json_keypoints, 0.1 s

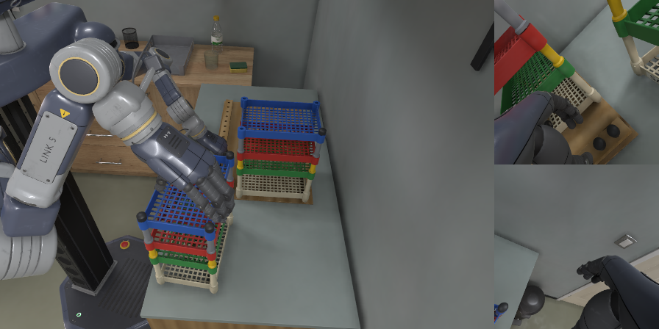R 561 -209 524, 0 0 -100, 100 0 0, 96, tips 15 -12 123, 21 106 124, 4 106 125, -13 107 122, -28 104 102. L 407 253 97, 0 0 -100, -100 -8 0, 42, tips 15 -18 124, 23 -75 126, 7 -75 126, -10 -40 66, -22 -39 59. Base. Camera 733 -520 945, -19 68 -71, 95 30 4
{"right": {"points": [561.1, -208.9, 644.4, 502.8, -208.9, 524.5, 618.8, -208.9, 524.2], "thumb": [14.9, -12.0, 123.1], "index": [21.1, 105.6, 124.2], "middle": [3.9, 106.3, 125.3], "ring": [-12.5, 106.7, 121.6], "little": [-28.1, 104.4, 102.2]}, "left": {"points": [407.6, 252.3, 216.5, 376.5, 250.5, 96.6, 438.0, 255.2, 96.4], "thumb": [15.0, -18.3, 124.3], "index": [23.5, -75.1, 125.7], "middle": [6.8, -74.9, 125.6], "ring": [-10.1, -40.3, 66.2], "little": [-21.7, -39.0, 59.4]}, "base": [0.0, 0.0, 0.000]}

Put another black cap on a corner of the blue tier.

{"right": {"points": [561.3, -208.8, 644.4, 502.9, -208.8, 524.6, 618.9, -208.8, 524.2]}, "left": {"points": [407.6, 252.4, 191.4, 376.7, 250.8, 71.4, 438.3, 255.6, 71.4], "thumb": [15.1, -17.6, 124.3], "ring": [-10.2, -40.4, 65.4], "little": [-21.2, -39.5, 59.0]}}
